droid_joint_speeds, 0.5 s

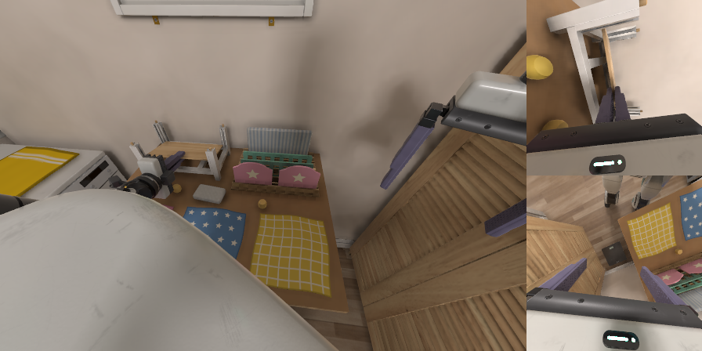R joints 113 21 -87 90 -68 101 -108, 431 -60 253, 0 0 -100, 0 100 0, 128. L joints 119 147 -142 126 -35 -25 1, 342 596 70, 84 51 -21, 17 12 98, 5. Torso joints 393. Base. Head 38 45. Camera 134 50 476, 55 43 -71, 62 -79 0

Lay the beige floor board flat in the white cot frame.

[0.00, 0.00, 0.00, 0.00, 0.00, 0.00, 0.00, 0.00, 0.00, -0.01, -0.03, -0.03, -0.09, 0.00, 0.09, 1.00, -0.001, 0.000, 0.000, 0.000, 0.00, 0.00]
